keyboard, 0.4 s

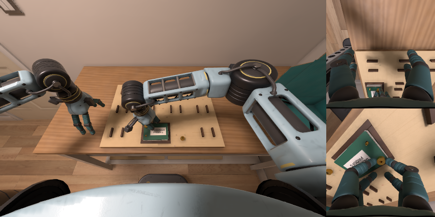R -64 479 246, 9 99 12, -81 0 59, 16, tips 19 -15 131, 19 17 131, -19 16 131, -19 -16 131. L -291 428 243, 0 100 0, 1 0 100, 112, tips 19 65 131, 19 -65 131, -19 -66 131, -19 65 131. Base. Head 0 56. Camera 538, 0 83 56, 100 0 0

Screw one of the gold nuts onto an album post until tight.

R> d5 s5 e25 x16 thumb 0 17 -8 index 0 -22 -12 middle 0 -22 -12 ring 0 21 -12
